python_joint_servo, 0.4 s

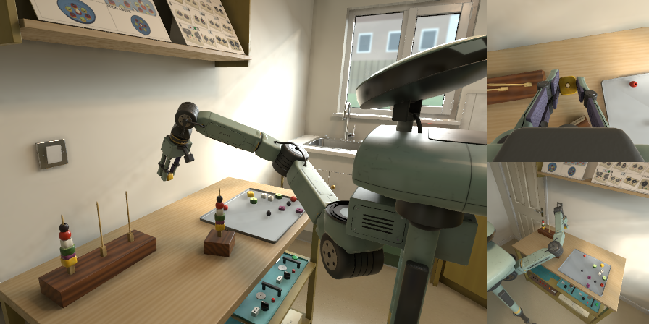R joints 46 112 -72 78 -93 90 -136, 879 -55 257, 49 -8 -87, -16 -99 0, 30. Torso joints 618. Base. Camera 131 656 574, 50 -82 -27, -85 -52 1
arm.servo_j([0.808, 1.949, -1.251, 1.356, -1.619, 1.573, -2.382])
arm.gripper.move(0.030)
torso.move(0.618)
base.move(0.000, 0.000, 0.000)

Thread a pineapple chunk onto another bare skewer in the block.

arm.servo_j([0.587, 1.964, -1.226, 1.266, -1.675, 1.640, -2.341])
arm.gripper.move(0.027)
